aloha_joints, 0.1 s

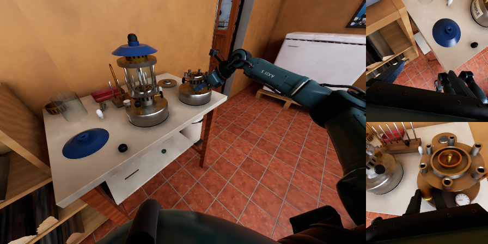R joints 85 50 -73 80 -81 58 -19, 638 -225 94, 52 52 -68, 71 -71 0, 29. L joints 140 99 -100 130 -77 101 19, 320 379 146, 41 -11 -91, -26 -97 0, 110. Torso joints 209. Base. Camera 112 -20 347, 75 -18 -64, -23 -97 0
[2.445, 1.730, -1.744, 2.265, -1.352, 1.766, 0.338, 1.00, 1.491, 0.873, -1.276, 1.388, -1.419, 1.008, -0.334, 0.26, 0.209, 0.000, 0.000, 0.000]

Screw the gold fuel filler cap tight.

[2.444, 1.729, -1.745, 2.264, -1.353, 1.765, 0.337, 1.00, 1.549, 0.892, -1.368, 1.534, -1.701, 0.957, 0.150, 0.16, 0.209, 0.000, 0.000, 0.000]
